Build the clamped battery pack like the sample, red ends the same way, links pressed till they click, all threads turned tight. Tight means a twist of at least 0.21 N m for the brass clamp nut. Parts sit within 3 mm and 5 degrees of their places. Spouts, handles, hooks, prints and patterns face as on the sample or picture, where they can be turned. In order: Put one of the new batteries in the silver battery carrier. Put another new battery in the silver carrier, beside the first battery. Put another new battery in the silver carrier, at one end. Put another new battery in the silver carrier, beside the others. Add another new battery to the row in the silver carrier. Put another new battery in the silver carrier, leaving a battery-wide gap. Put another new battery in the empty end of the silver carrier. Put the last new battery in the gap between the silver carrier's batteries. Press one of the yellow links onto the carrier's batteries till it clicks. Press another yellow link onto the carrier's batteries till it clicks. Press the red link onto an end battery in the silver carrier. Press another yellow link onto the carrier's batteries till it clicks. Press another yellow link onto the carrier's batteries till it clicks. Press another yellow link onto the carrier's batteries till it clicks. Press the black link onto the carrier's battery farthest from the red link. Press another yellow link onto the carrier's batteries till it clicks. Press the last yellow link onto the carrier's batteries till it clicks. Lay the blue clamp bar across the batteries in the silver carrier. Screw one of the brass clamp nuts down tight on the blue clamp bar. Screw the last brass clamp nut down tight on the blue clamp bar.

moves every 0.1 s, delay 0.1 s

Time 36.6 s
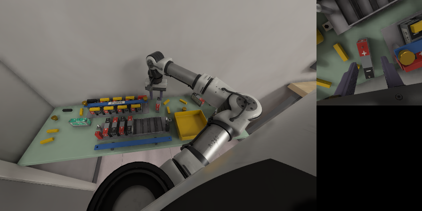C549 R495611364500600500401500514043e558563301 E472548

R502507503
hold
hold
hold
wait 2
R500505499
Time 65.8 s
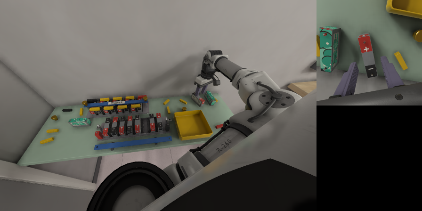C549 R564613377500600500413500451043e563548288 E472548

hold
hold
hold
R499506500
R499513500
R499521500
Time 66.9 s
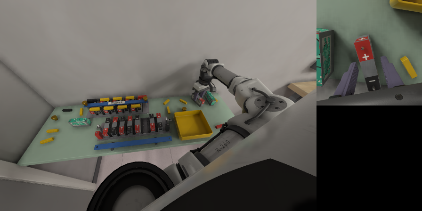C549 R564624378500600500412500453043e564553288 E472548

R500500500
R500500500500500500460
R500500500500500500460
R500500500500500500460
hold
R500500500500500500469
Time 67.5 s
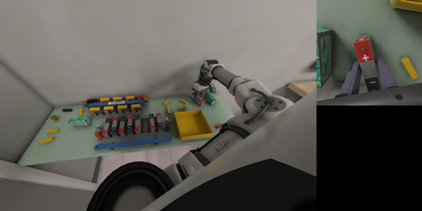C549 R564625378500600500412500453024e564553288 E472548

hold
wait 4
R500491500
R498482499500498500500e500495498
R492472496500492500500
R484469491500485500500
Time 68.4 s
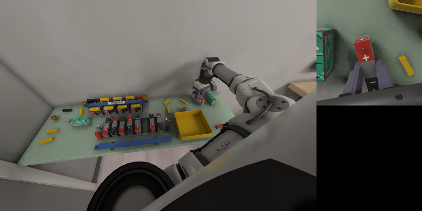C549 R563620377500600500413500451023e564552288 E472548

R476471486500478500500
R471479482500473500500
R467485482500470501500
R466489481499468501500e506502489
R466492481499468501500e508511491
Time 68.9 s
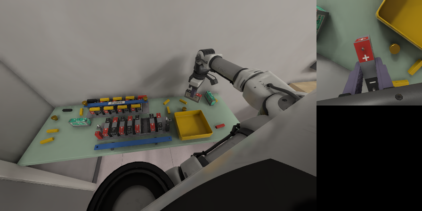C549 R549608369500600500445500417023e565545281 E472548

R466494481500469501500e507509492
R466496480500469500500
R466496480500469500500
R466498480499468501500
R466498481499468501500
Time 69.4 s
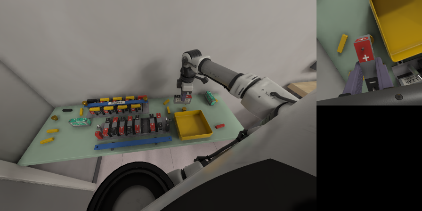C549 R530606358501600500500500400023e568547277 E472548

R466499481500469501500
R466499480500469501500
R466499480500469501500
R466499480500469500500
R466498481500469500500e498506509
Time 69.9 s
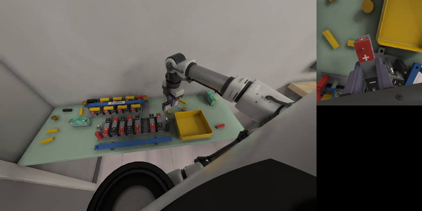C549 R512606348500600500556500417023e568549277 E472548

R465499481499468500500
R465499480499468501500
R466499480500469501500
R466498480500469501500
R467499481500469500500
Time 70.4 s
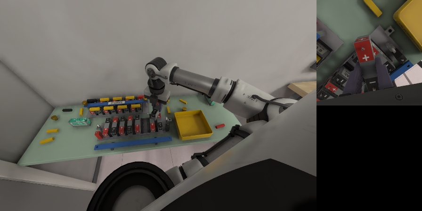C549 R493606337500600500593500463023e566551283 E472548

R469500483500471500500
R473503484500475501500
R479512488500481501500
R486520492500488500500
R493521496499494500500
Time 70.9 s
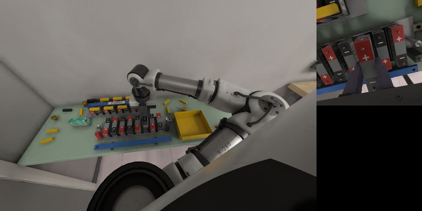C549 R479610329500600500600500508023e562554292 E472548

R498516498
R500508499
hold
hold
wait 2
R501505500501500500500
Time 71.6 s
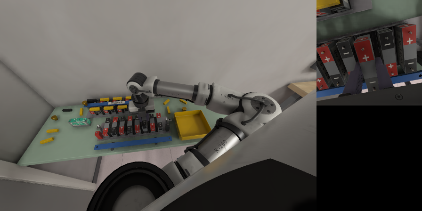C549 R478616329500600500599500511023e561557294 E472548

R501512500502500500500
R500515500502500500500
R500515499
R500512499e502510501
R500508500
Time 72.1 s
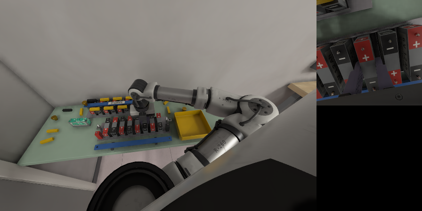C549 R478623329500600502599500511023e562560294 E472548

R500504500
R500501500
hold
hold
R500501500500500500510
R500501500500500500507
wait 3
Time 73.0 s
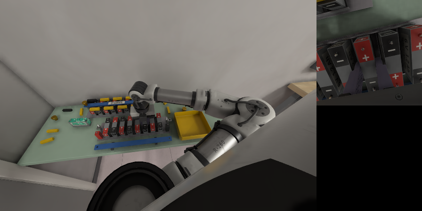C549 R478624329500600502599500511029e562562295 E472548

hold
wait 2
R500492500
R500483501
R502478502
R506478505
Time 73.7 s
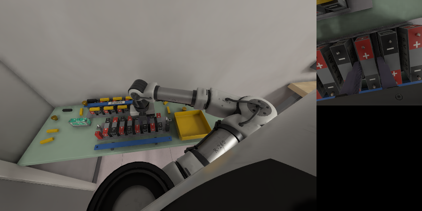C549 R478621329500600502599500511030e562560294 E472548

R517485514
R529492525499500500503
R539498534499499500500
R546501539
R548504540499499500500
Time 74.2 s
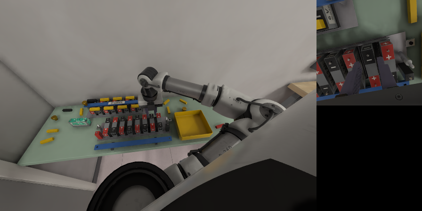C549 R490614339500600501599500512030e565559289 E472548

R546508539
R538516533
R529521524500499499500
R516520514e501514502
R506515506
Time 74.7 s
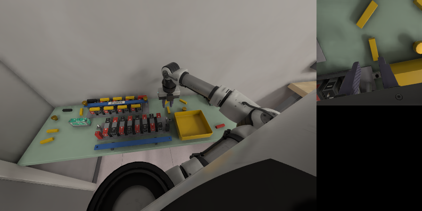C549 R512620357500600499599501513033e568564286 E472548

R501508501
hold
hold
hold
hold
R500509500
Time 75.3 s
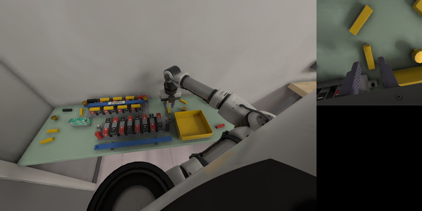C549 R514624358500600500599500513033e568567286 E472548

R500518500
R500520500
R500516500
R500509500
R500503500
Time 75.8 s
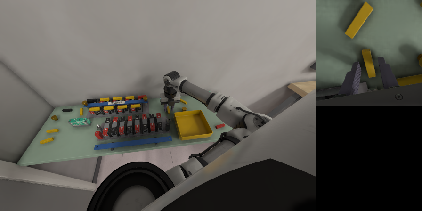C549 R514631358500600500599500513033e568571287 E472548

hold
R500500500500501500466
hold
R500500500500500500500
hold
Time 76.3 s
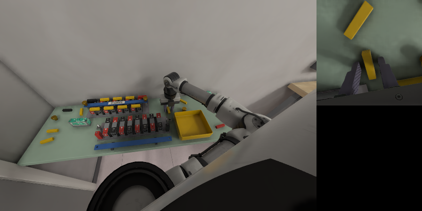C549 R514632358500600500599500512033e568571287 E472548

hold
hold
hold
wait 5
R500491500
R499481500500499500500
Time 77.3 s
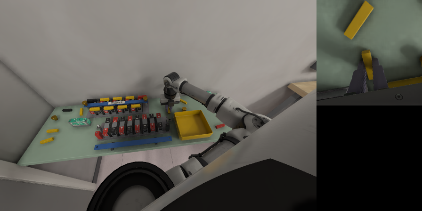C549 R514632358500600500599500513013e568571287 E472548

R494470497500493500500
R488465494500487500500
R480468490500479500500
R473475487500472501500
R470484485499468501500
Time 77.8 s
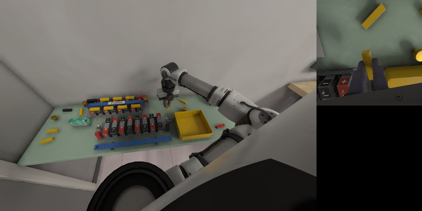C549 R509618356500600500595500531013e567564287 E472548

R470491485499467500500
R469496485500466500500
R469498484500466501500
R469499484500467501500e491507515
R469500484499467500500e490507517
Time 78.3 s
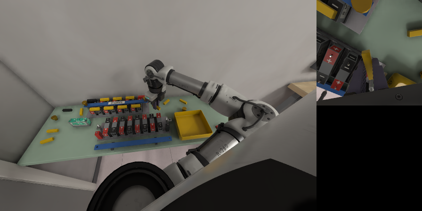C549 R492613347500600500559500581013e563563293 E472548

R469500485499467500500
R470500485500468500500
R474500487500472501500
R480500489500477501500
R487502493500485500500
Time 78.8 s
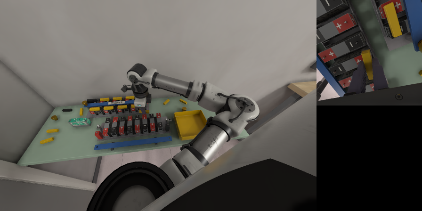C549 R476613340500600500504500600013e557565302 E472548

R492503496500492500500
hold
R499501500
hold
hold
hold
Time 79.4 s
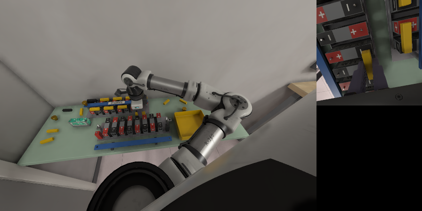C549 R472614338500600500489500599013e555566305 E472548

R500504500
R500508500
R500510500
R500510500
R500511500
R500512500
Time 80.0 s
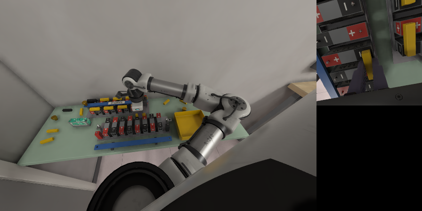C549 R472617338500600500489500599013e555568305 E472548

R500512500
R500515500500501500500
R500516500
hold
hold
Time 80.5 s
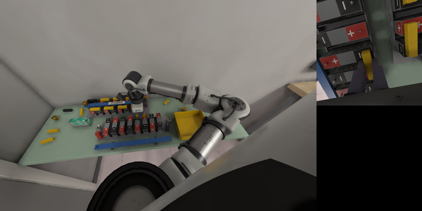C549 R472619338500600502490498599013e555568305 E472548

R500511500
R500506500
R500502500
R500499500
R500498500
hold
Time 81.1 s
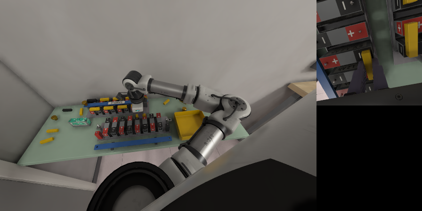C549 R472618337500600501490499599013e556568304 E472548

hold
R500498500500500500510
hold
hold
hold
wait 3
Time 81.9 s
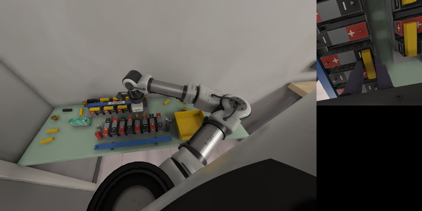C549 R472618338500600501490499599023e556568304 E472548

hold
R500493500
R501486501
R504486504500498499500
R509490510500495499500
R519495520501490498500
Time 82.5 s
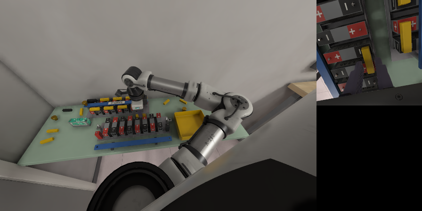C549 R473614338501600501489499599023e555565304 E472548

R529499529502485497511
R535500536502482496500
R538501539502480496500
R539501539503480496500
R539502539503480496500e504504495
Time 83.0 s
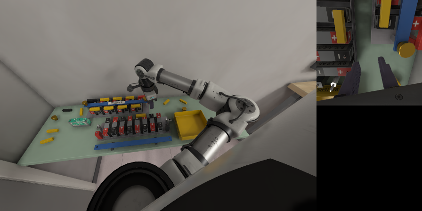C549 R488612354505600505462498592034e559566300 E472548

R538506539502480495500e502505498
R536512538502480495500e501507500
R530518531502483495500
R523522523501488496500
R512521513501493498500
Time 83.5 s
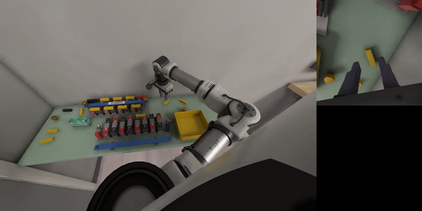C549 R508617373511599511432499574034e560569299 E472548

R504516506501497499500
R501508501
hold
R500500500
hold
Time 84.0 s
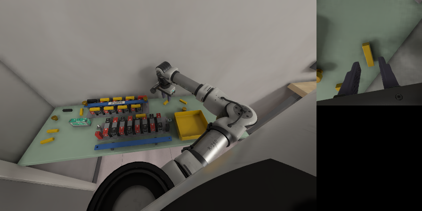C549 R511624377512598513428500569034e560572299 E472548

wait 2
R500509500
R500518500500499500500
R500520500
R500516500
R500509500
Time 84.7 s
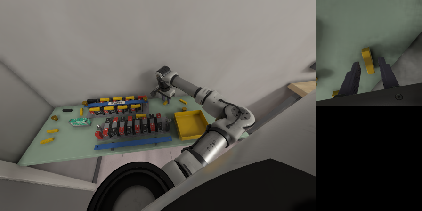C549 R511631377512598513427500568034e560575299 E472548

hold
hold
R500500500500500500466
hold
hold
hold
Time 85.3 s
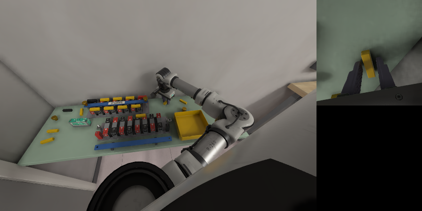C549 R511632377512598513427500568020e560576299 E472548

hold
hold
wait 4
R500491500
R499481498500501500500
R496470491500503500500
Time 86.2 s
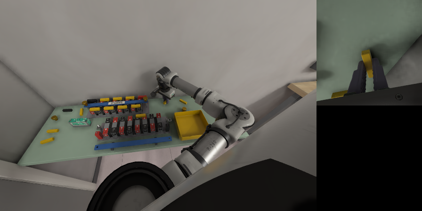C549 R511630377512598513427500569013e560575299 E472548

R492464481500507500500
R485467468499512501500e503486494
R480475457499515501500e505488491
R478484451499517500500e505476488
R477491448499519500500e503471488
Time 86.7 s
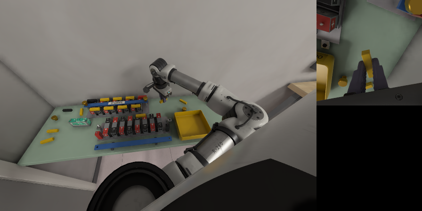C549 R504614361513599510441499581013e562567296 E472548

R476497447499519500500e502483492
R475499448499519500500e501490496
R476499448500519500500
R477500449500518500500
R480500456500515500500
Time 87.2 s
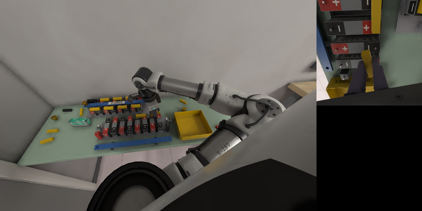C549 R491612334516598505472499596013e563557292 E472548

R484500465499512500500
R489502476499509500500
R493504487499505500500
R497503495500502500500
hold
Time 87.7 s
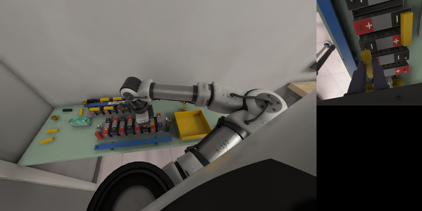C549 R484613320517598502489500599013e561553293 E472548

hold
R500500500
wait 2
R500505500
R500509500
R500510500
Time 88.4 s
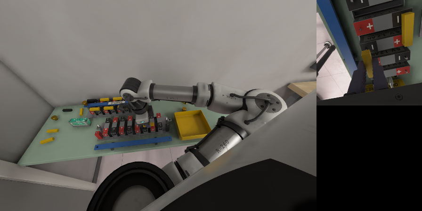C549 R484614320517598502489500599013e561554294 E472548

R500509500
R500511499
R500512500
R500513500
R500516500
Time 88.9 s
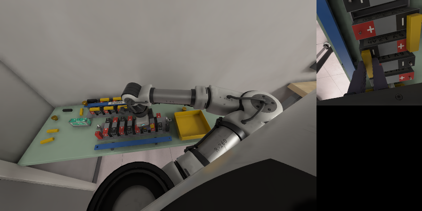C549 R484619320517598502489499599013e561556295 E472548

hold
R500515499499500500500
hold
hold
R500510500
R500506500
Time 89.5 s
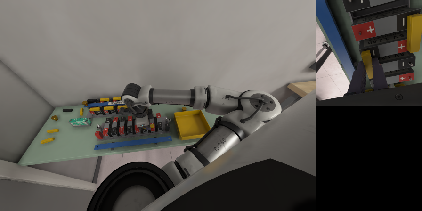C549 R484619320518598503489499599013e560556295 E472548

R500502500
R500499500
hold
hold
R500498500500500500510
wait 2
